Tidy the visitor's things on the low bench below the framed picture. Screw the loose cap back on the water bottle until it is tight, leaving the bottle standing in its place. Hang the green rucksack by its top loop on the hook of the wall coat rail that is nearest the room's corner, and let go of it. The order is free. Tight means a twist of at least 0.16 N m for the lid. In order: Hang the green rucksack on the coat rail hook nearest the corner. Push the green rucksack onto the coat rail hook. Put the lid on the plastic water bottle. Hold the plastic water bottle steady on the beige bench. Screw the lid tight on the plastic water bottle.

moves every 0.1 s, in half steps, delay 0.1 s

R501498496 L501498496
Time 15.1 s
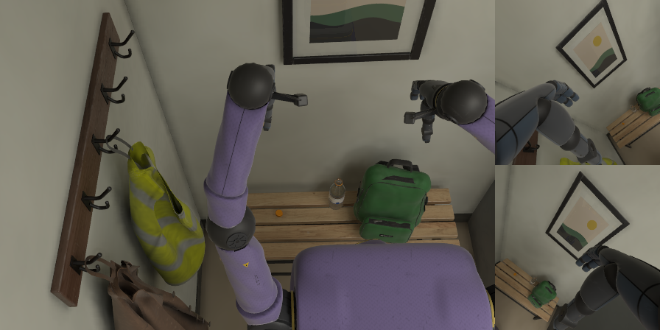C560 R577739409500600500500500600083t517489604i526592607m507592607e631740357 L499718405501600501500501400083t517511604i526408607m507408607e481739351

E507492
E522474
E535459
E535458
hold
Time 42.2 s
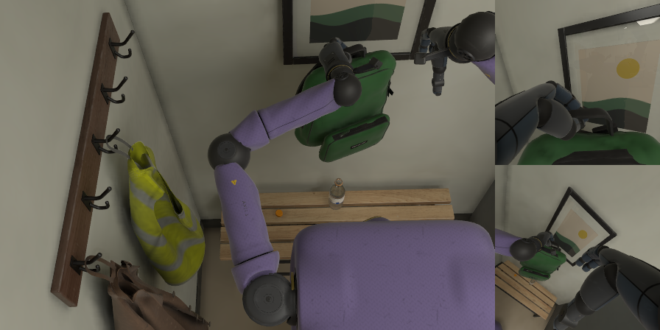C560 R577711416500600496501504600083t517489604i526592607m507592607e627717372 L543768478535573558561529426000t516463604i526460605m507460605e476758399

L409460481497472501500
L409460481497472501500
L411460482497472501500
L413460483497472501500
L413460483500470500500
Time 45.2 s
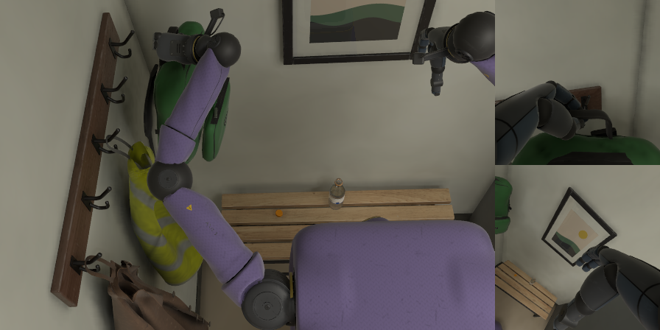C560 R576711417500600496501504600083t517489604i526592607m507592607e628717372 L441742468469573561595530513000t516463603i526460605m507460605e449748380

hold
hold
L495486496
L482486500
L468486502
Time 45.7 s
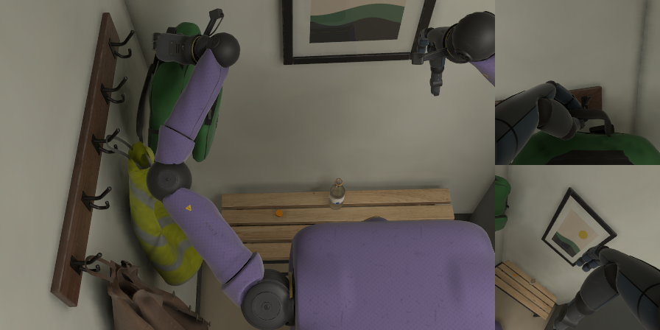C560 R576711416500600496501504600083t517489604i526592607m507592607e628717372 L440742468469573561595530513000t516463603i526460605m507460605e449748380

L456488503
L451486505m500511493
L451486505i500520485
L457488502
L463488498
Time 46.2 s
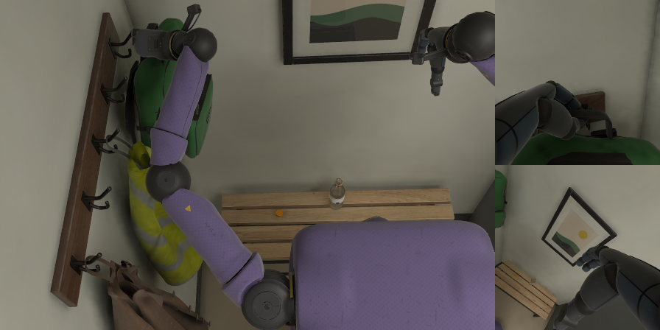C560 R576711416500600496501504600083t517489604i526592607m507592607e628717372 L427742472469573561595529513000t516463603i526460605m507460605e448749380

L467488495t505473484i500519486m500510494
L469490494
L471494491501500498500
L478494491
L478500491504500497500
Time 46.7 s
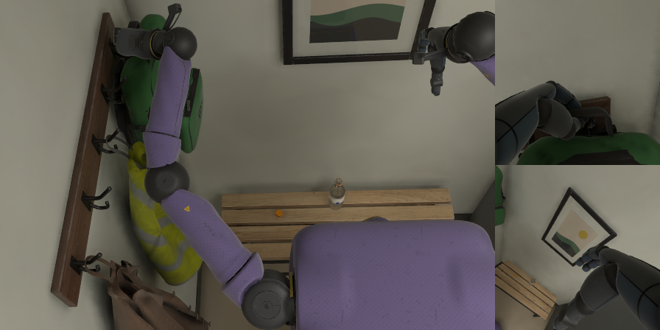C560 R577711416500600496501504600083t517489604i526592607m507592607e628717372 L417742473469573561595529513000t517462603i526460605m507460605e447750379

L483506494507500499500
L486508491510498498500
L487510489510498498500
L488510492508500497500
L489506495506500496500
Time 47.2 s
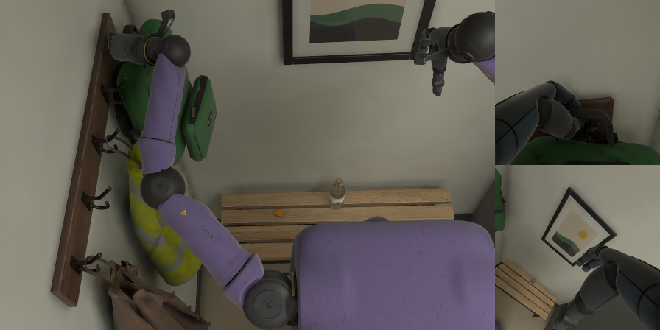C560 R577711416500600496501504600083t517489604i526592607m507592607e628717372 L413745473469569566595528515000t517462603i526461605m507461605e443753377

L492500494
hold
L495494491501500498500
hold
L497498492502500501500t503480490i500514491m500507496
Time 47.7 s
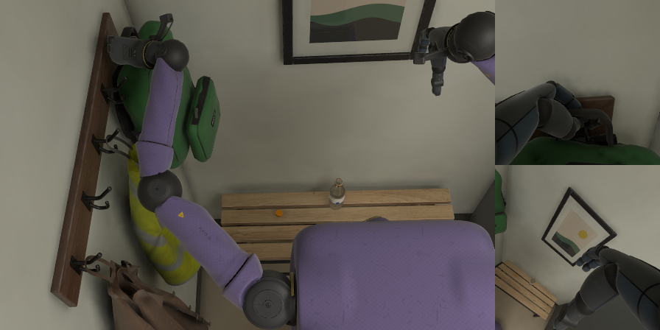C560 R577711417500600496501504600083t517489604i526592607m507592607e628717372 L412747474470567568595527515000t517462603i526461605m507461605e442754377

L501496494t501493497i500505497m500502499
L507494495t500501500i500499500m500499500
Lt500503500i500497500m500497500
Lt500504500i500496499m500496499
L512496494t500519501i500479499m500480501
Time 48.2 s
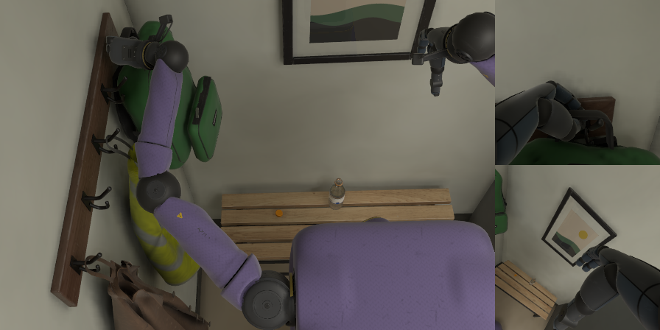C560 R576711416500600496501504600083t517489604i526592607m507592607e628717372 L412747474469566569595527516000t516465604i526458606m507458606e442754377

Lt501529501i500474500m500477501
Lt501525501i500480501m500483501
L504500497t500508500i500491500m500491500
Lt500498500
L505500498
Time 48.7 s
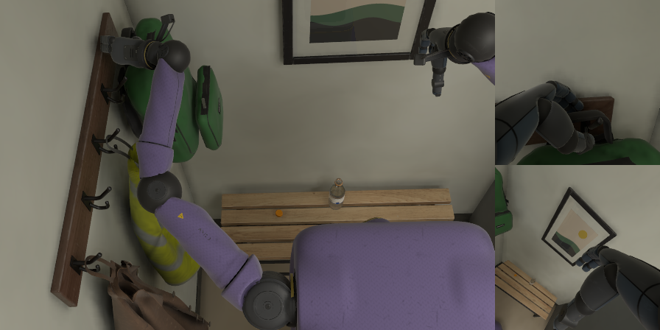C560 R577711416500600496501504600083t517489604i526592607m507592607e628717372 L413747473470566569595527516043t517492605i526434606m507434606e442754377

hold
L508494493
L512484484
L513472473
L517464464499498502500
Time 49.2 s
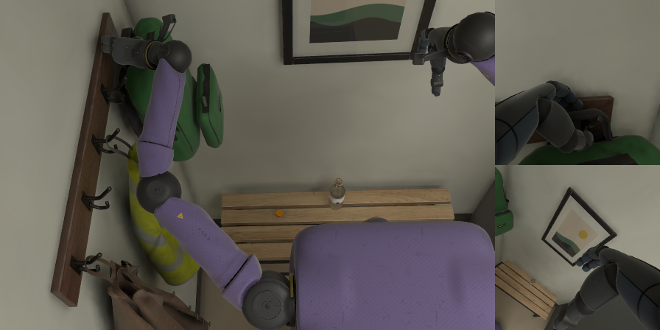C560 R576711416500600496501504600083t517489604i526592607m507592607e628717372 L414746473470566568595527516040t517488605i526432606m507432606e442754376

L519460465499494506500
L513464482498486514500
L509474504496480522500
L506482516496476527500e549482537
L503486517498476528500e552480536
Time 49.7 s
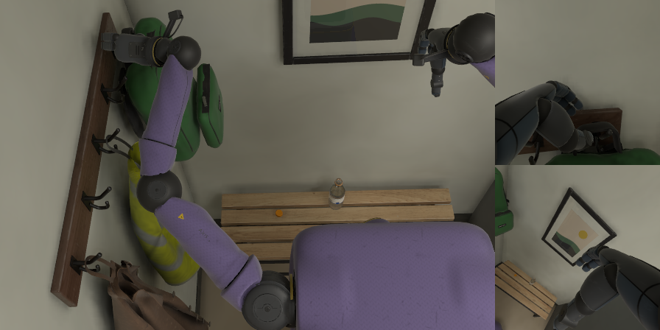C560 R576711416500600496501504600083t517489604i526592607m507592607e628717372 L417738467457564564590537524040t517488605i526432606m507432606e445750377

L501484512499480524500e548480530
L501486507498486519500e541488526
L503490499499492511500e525494517
hold
hold
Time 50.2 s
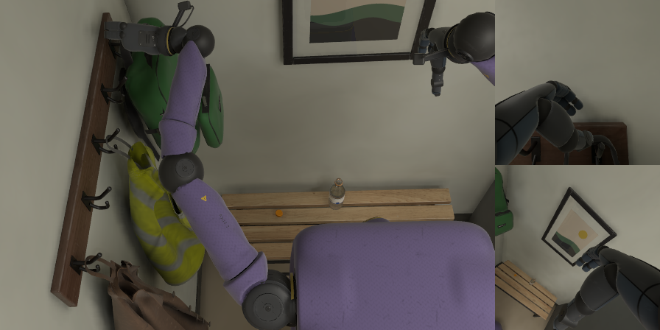C560 R577711416500600496501504600083t517489604i526592607m507592607e627717372 L416735471436555554576553536040t517488605i526432606m507432606e455746383

hold
hold
L504496497
L499498497
L493504497
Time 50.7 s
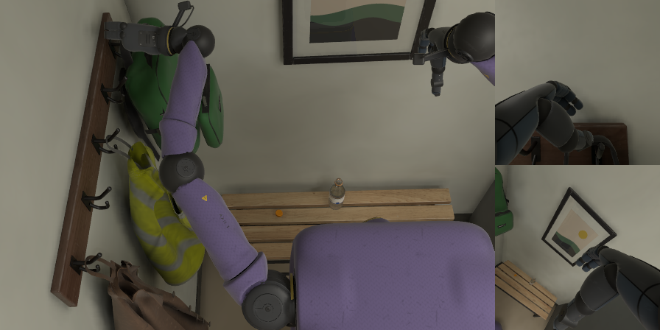C560 R577711416500600496501504600083t517489604i526592607m507592607e627717372 L416735471436555554576553536040t517488605i526432606m507432606e455746383

L487508496
L483512494
L483512494
L486514498
L487516498t498502500
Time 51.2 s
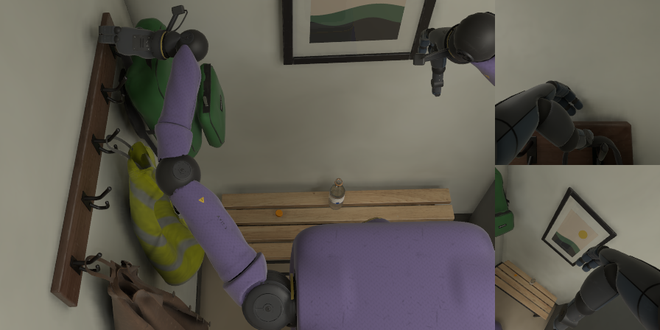C560 R577711416500600496501504600083t517489604i526592607m507592607e627717372 L412738471436555554576553537038t519486605i526432606m507432606e453747383

L487518498t497503501
L487516498
L490514497t495505501
L492512498t495506500
Lt494507500
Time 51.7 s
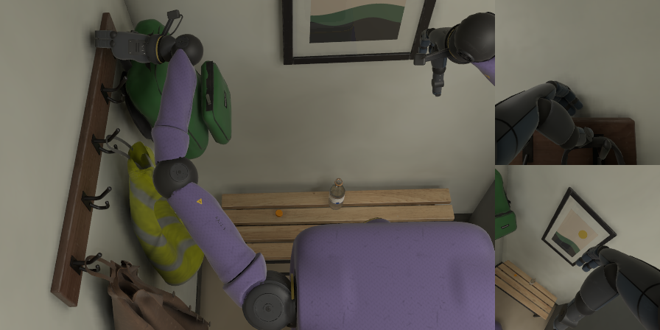C560 R577711416500600496501504600083t517489604i526592607m507592607e627717372 L409741471436555554577553537036t519484606i526432606m507432606e451749382

L499504497
Lt495508500
Lt495508500
hold
Lt496508499
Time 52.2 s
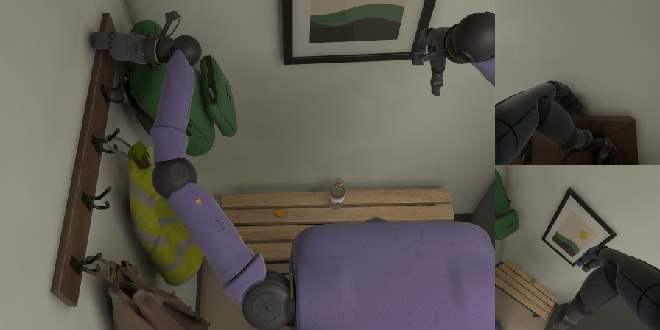C560 R576711416500600496501504600083t517489604i526592607m507592607e627717372 L408742471436555554576553537039t516486606i526432606m507432606e451750382

hold
hold
Lt499505500
hold
Lt500503500
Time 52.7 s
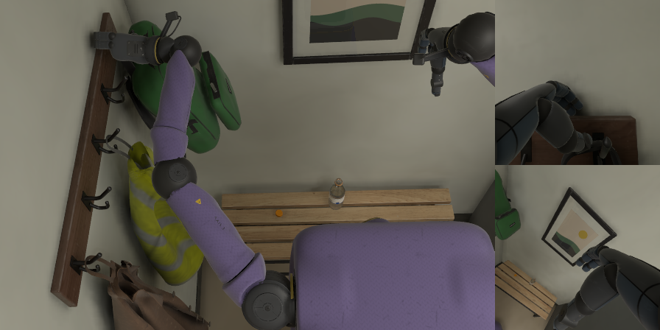C560 R576711416500600496501504600083t517489604i526592607m507592607e627717372 L408742471436555554576553537042t514490605i526432606m507432606e451750382

Lt501502500
hold
Lt501501500
Lt501500501
Lt501499501
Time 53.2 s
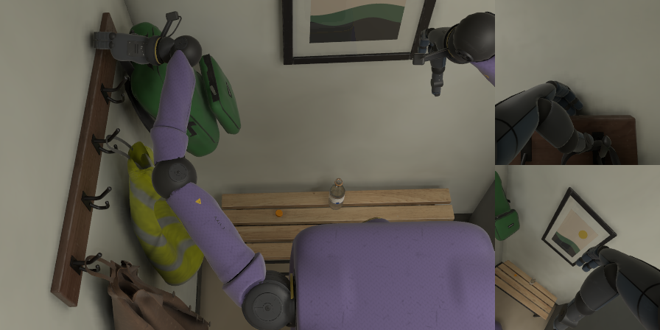C560 R576711416500600496501504600083t517489604i526592607m507592607e627717372 L408742471436555554576553536043t515491605i526432606m507432606e451750382

R504502497499500502500 L504494495t501506500i500493500m500493500
R507520508502502510500 L513488495t501508500i500492500m500492500
R511542523506504520500e561526525 L522480495t501506499
R518566540509508531500 L538470496t500502500i500497500m500497500
R523582549510510538500 L549462495t500499500
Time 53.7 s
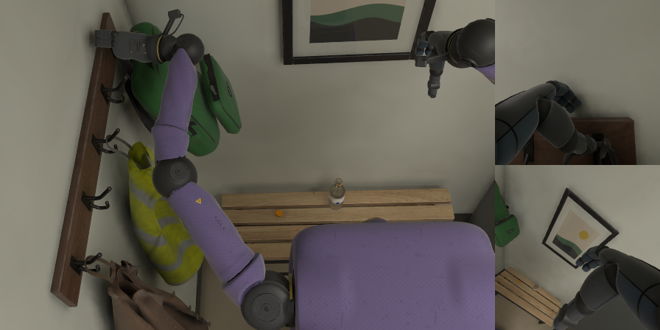C560 R577718420489599499503501600083t517489604i526592607m507592607e634720375 L410740471436555554576553536056t517497606i526425606m507425606e452749382

R521588548511510541500 L563464488497504501500
R518592546511512541500 L573472477496506500500
R517594544510512540500 L579476469496508500500
R518590542509512537500 L584484469493508501500e510470485
R519594543509512536500 L588498478491510500500e515472492
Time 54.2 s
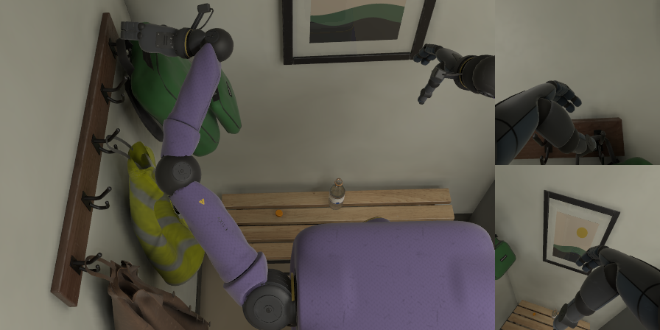C560 R581743435454588512514495599083t517489604i526592607m507592607e659740383 L429733467439556555578555531056t517496606i526424606m507424606e453743380

R521596544509512536500 L591512491491514500500e519484502
R522596542508512535500 L586534506489514499500
R522598542507512532500 L577552519487516498500
R523596540508512530500 L566566529487516496500
R522596537508510530500 L557572534488514497500
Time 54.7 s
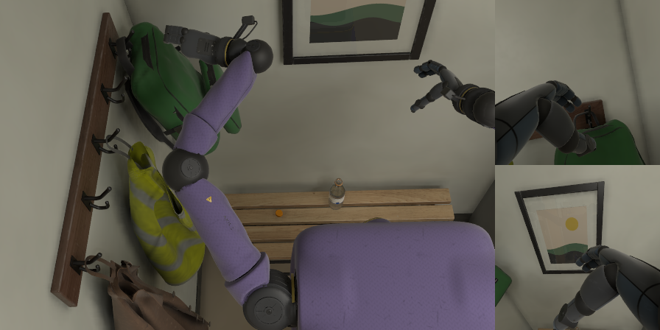C560 R586769447431568524528494596083t517489604i526592607m507592607e675763384 L452741469446562557581557514056t517496606i526424606m507424606e458740381

R521598535506510529500 L556574536487514498500
R524596534507510528500 L556574536487516498500
R525596532508508526500 L555574533488516497500
R527598531506508525500e510576483 L556576531487516498500
R525598530507508523500e503574484 L556576531487516498500
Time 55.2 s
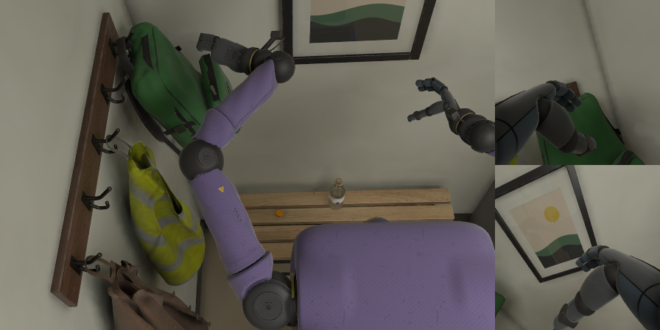C560 R592796457418546534537497593083t517489604i526592607m507592607e681786380 L468763479456570556583556496056t517496606i526424606m507424606e464747389

R525594527507506521500e494584484 L553576528486516498500
R519574520505504518500e487596481 L541560520488514497500
R514556513505504513500e478604476 L530544512492510498500
R511548510504504511500e470600475 L524536509494508499500
R513546511504502511500e466588473 L524538509494508499500
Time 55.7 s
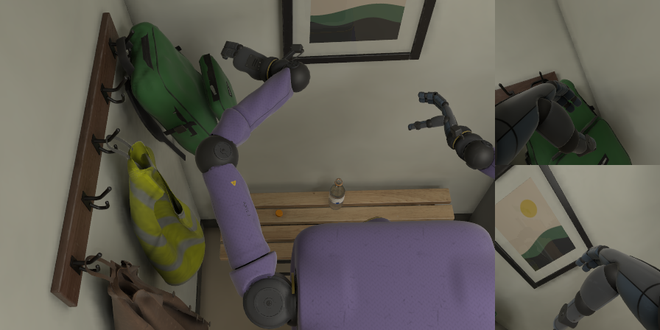C560 R597817464413530540541499591083t517489604i526592607m507592607e680809374 L480780486463576553582553480056t517496606i526424606m507424606e471754396

R515552516504502511500e460584472 L533554514490512497500
R516558517506504512500e457578475 L544570519487516498500
R514554513504504511500e464560478 L552582521486518498500
R509536509503504508500e471538486 L553582519484520497500
R505518503502502505500e481520493 L551584518484520497500
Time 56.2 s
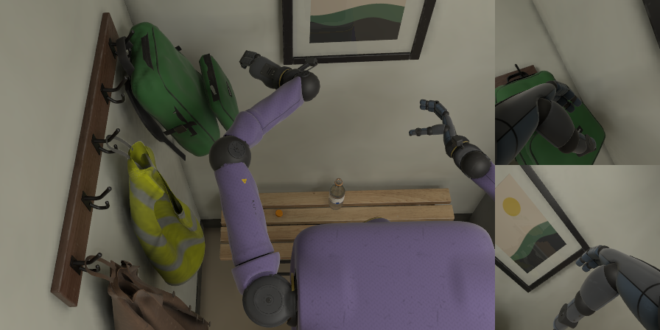C560 R602831468412520543544500590083t517489604i526592607m507592607e671830367 L492799492471583548579549464056t517496606i526424606m507424606e477762401

Re491508500 L549584514484518497500
L550584515483518498500
L550582515483518498500e545560513
L544572515487516500500
L537560511489514499500
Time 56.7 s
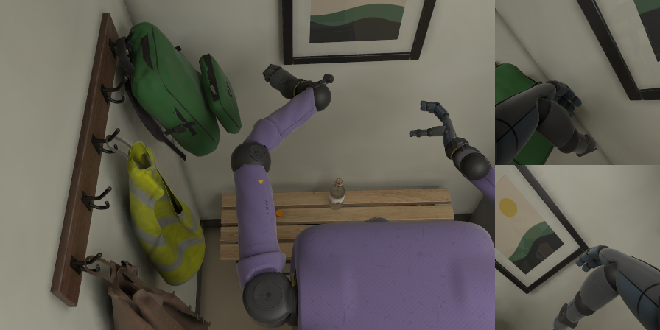C560 R602833469412519543544501590083t517489604i526592607m507592607e669833365 L506823497480590538572540443056t517496606i526424606m507424606e488775405

L528544507492510498500
R497496496 L519530502494506499500
L509514500497504501500
hold
hold
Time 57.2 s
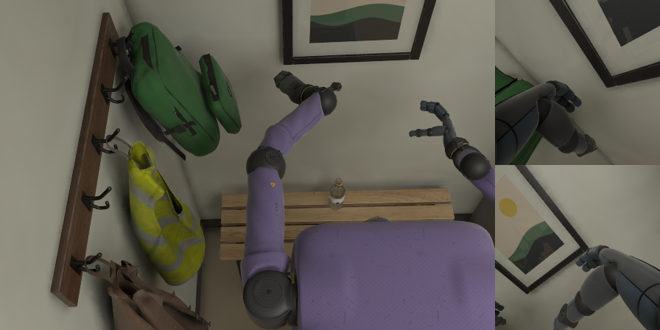C560 R602833469412519543544501590083t517489604i526592607m507592607e669833365 L512832499483592534568536436056t517496606i526424606m507424606e496783406

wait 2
L495498496
R497496496 L493498497
R498494495 L491498496
L493498497
hold
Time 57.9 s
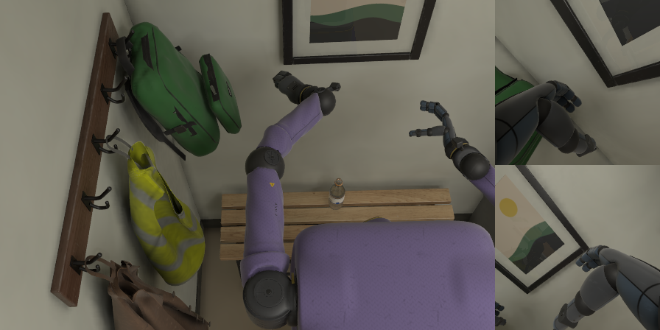C560 R602833468412519543544500590083t517489604i526592607m507592607e669833365 L511832500483592534568536436056t517496606i526424606m507424606e495783406

hold
hold
R497498496
R497502496e496506503 L498502495e504510500
R497510496e496516503 L498510495e504516500
R497518496e495524502 L497518496e506522501
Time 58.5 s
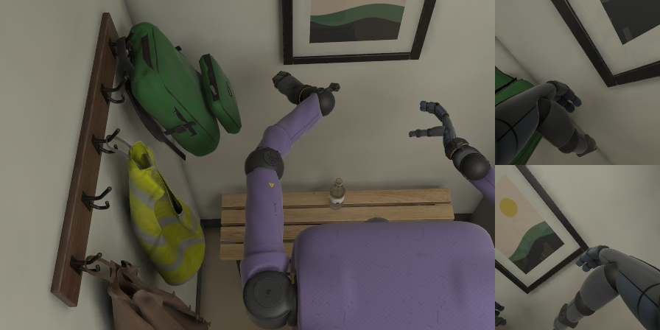C560 R602833468412519543544501590083t517489604i526592607m507592607e668834365 L511833499483592534568536436056t517496606i526424606m507424606e495783406

R499522497e495530502 L499522497e506528501
R499528497e495534502 L497526496e504534500
R499536497e495540502 L498534495e504540500
R499540497e495544502 L498540495e506544501
R497544496e495546502 L497546496e506548501
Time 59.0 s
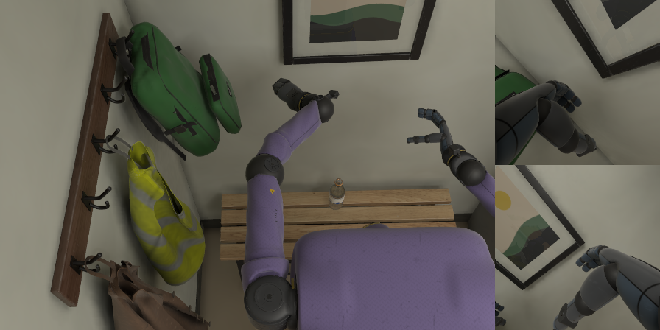C560 R602842468412519543544501590083t517489604i526592607m507592607e667843365 L511842499483592534568536436056t517496606i526424606m507424606e495791406

R497546496e493546501 L499548497e506550501
R499542497e495544502 L500542496e506546501
R499538497e496542503 L500536496e504542500
R499538497e496542503 L497536496e504544502
R497536496e496542503 L497538496e504544502
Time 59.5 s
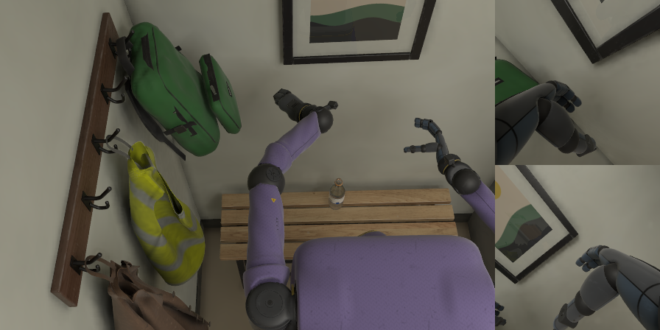C560 R602855468412519543544501590083t517489604i526592607m507592607e666856364 L511855500483592534568537436056t517496606i526424606m507424606e495803406

R497538496e496542503 L497540496e504544502
R499536497e498540504 L497536496e504540502
R499538497e498542504 L497536496e502542501
R499540497e498544504 L499538497e504546502
R499542497e496544503 L500542496e503548504
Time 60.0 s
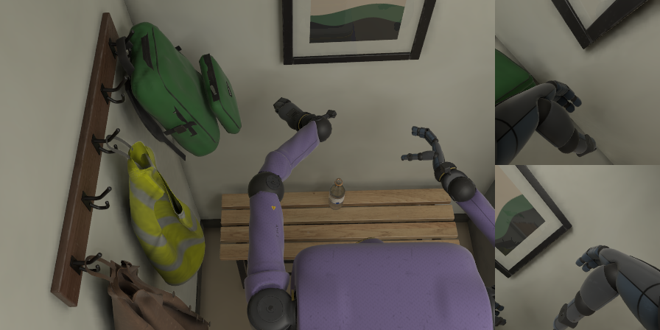C560 R602866468412519543544501590083t517489604i526592607m507592607e666867364 L511866500483592534568537436056t517496606i526424606m507424606e495813406

R499538497e496542503 L500540496e501544503
R499534497e498540504 L497538496e501540503
R497536496e498542504 L497536496e501540503
R499536497e498542504 L499536497e501542503
R499536497e498542504 L499536497e501542503
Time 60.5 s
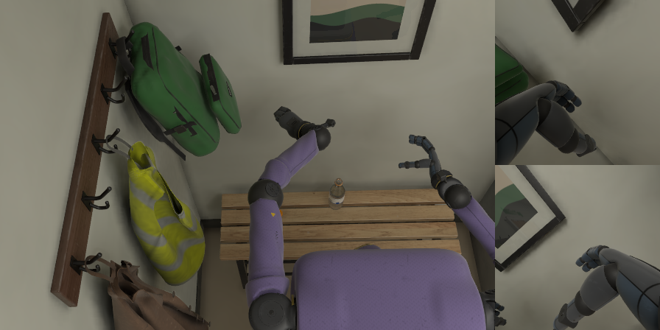C560 R602878468412519543544501590083t517489604i526592607m507592607e666880364 L511877500483592534568536436056t517496606i526424606m507424606e494824407

R499538497e498542504 L499536497e500542504
R498540499e498544504 L498540495e500542504
R498540499e498544504 L498540495e500542504
R499536497e498542504 L497536496e500542504
R499536497e498542504 L499536497e500542504
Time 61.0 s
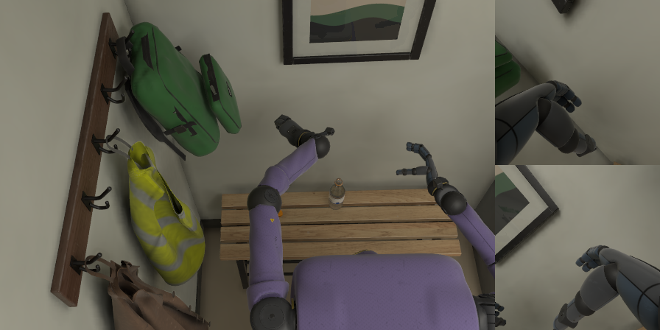C560 R602889469412519543544501590083t517489604i526592607m507592607e665892364 L511889500483592534568537436056t517496606i526424606m507424606e493835408

R497536496e500542504 L499536497e499540506
R497540496e500544504 L497540496e499542506
R499542497e498546504 L497542496e499546506
R499538497e498544504 L499538497e499542506
R499538497e498544504 L499536497e499540506
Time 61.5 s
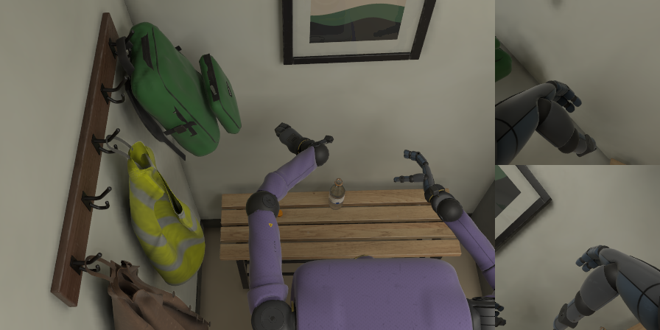C560 R602900468412519543544501590083t517489604i526592607m507592607e665904364 L511900500483592534568536436056t517496606i526424606m507424606e491846410

R499538497e498544504 L499540497498500499500e498542508
R499536497e500544504 L499536497e497542507
R499538497e498544504 L499538497e496542509
R499538497e498544504 L499538497e497540507
R499536497e497544505 L497536496e496540509
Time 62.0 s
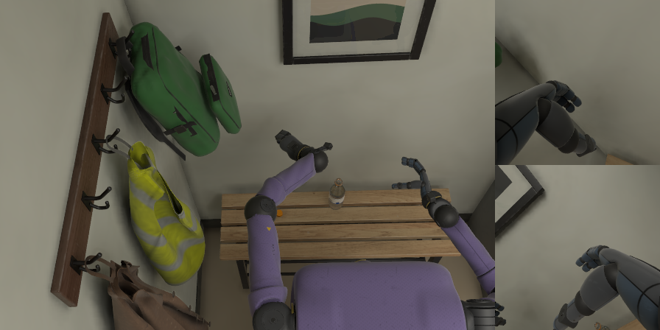C560 R602912468412519543544501590083t517489604i526592607m507592607e665916364 L511912500483593534568536436056t517496606i526424606m507424606e489856412

R498536499e499544506 L499536497e496538509
R499540497e499546506 L499540497e496542509
R499540497e498548504 L499540497e495544511
R499540497e498548504 L499538497e493542510
R499538497e497548505 L500538496e493542510
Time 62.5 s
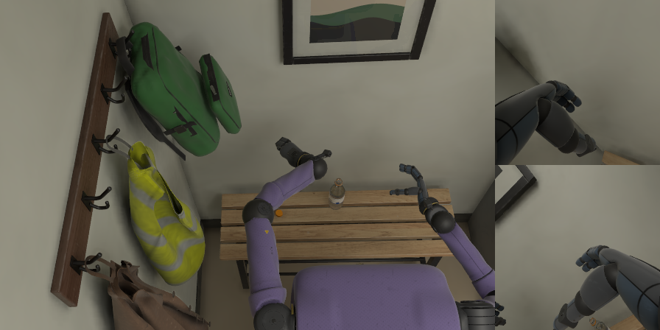C560 R602923468412519543544500590083t517489604i526592607m507592607e665929364 L511923500483593534568536436056t517496606i526424606m507424606e487866414

R499532497e497546505 L497534496e493538510
R497528496e499544506 L499528497e493534510
R499524497e499538506 L499522497e493530510
R499516497e499528506 L499516497e497524507
R499508497e498516504 L500508496e500514504
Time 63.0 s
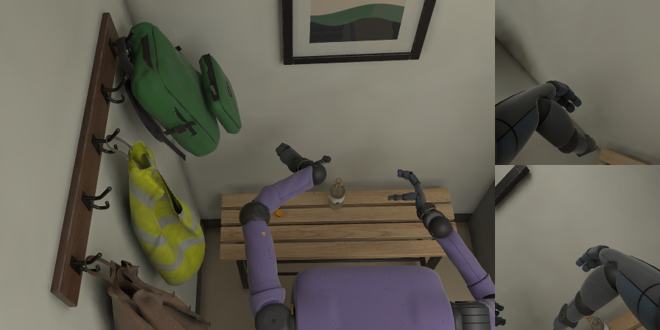C560 R602932468412519543544501590083t517489604i526592607m507592607e665942365 L511931500483593534568536436056t517496606i526424606m507424606e484876417

Re496508503 L500502496502500501500
R499498497
hold
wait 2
L499498497
R499502497 L499502497
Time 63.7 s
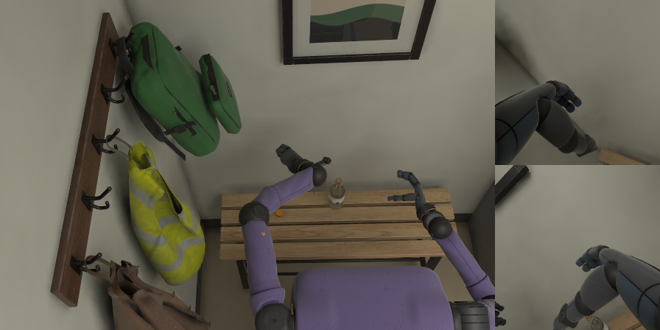C560 R602932468412519543544501590083t517489604i526592607m507592607e665944365 L511932499483592534568537436056t517496606i526424606m507424606e483877417

R499510497e496510503 L499508497e501514503
R499518497e496524503 L498518499e499524506
R500526500e497532505 L498528499e497530510
R500534500e497540505 L498534499e495536511
R499542497e496546503 L499540497498500499500e494544513
